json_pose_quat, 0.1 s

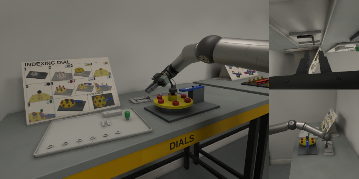R 150 -721 60, 84 -10 -53, 11 99 0, 21. Camera 587 10 260, -42 -88 -22, -89 44 -6
{"arm": {"position": [0.150, -0.721, 0.060], "rotation": [0.484, 0.048, 0.873, -0.028], "gripper": 0.021}}

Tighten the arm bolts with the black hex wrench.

{"arm": {"rotation": [0.484, 0.049, 0.873, -0.028]}}
